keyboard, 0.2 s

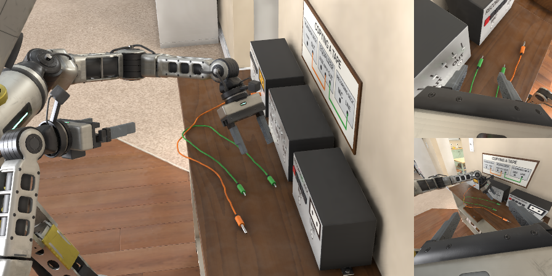R -235 671 1077, 58 31 75, 82 -21 -54, 110. L 79 913 1343, 35 75 -56, -86 3 -50, 68. Camera 1005, -3 55 83, 100 5 0

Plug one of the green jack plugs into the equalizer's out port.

L> d5 f9 s16 e6 j1
